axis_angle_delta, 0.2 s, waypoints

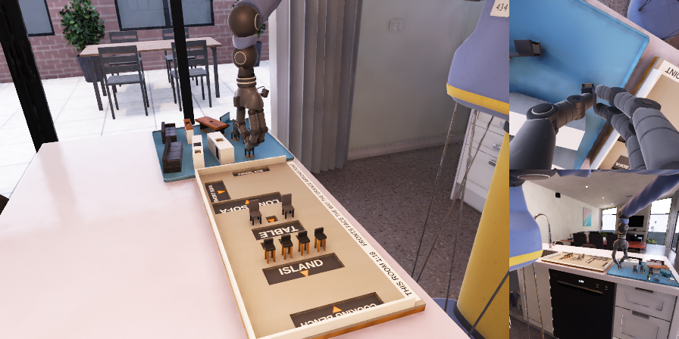R 696 -382 68, -1 4 -100, -37 93 4, 0, tips 0 -11 176, 15 10 177, -15 10 178. Base. Camera 992 678 515, -25 -86 -45, -96 29 -3

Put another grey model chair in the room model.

position: 0.1 0.1 1.5; rotation: 0.12 0.17 -0.98 0.3; thumb: 0.0 1.1 -0.5; index: 0.0 -0.8 -0.3; middle: 0.0 -0.9 -0.4
base: 0.0 0.0 0.0
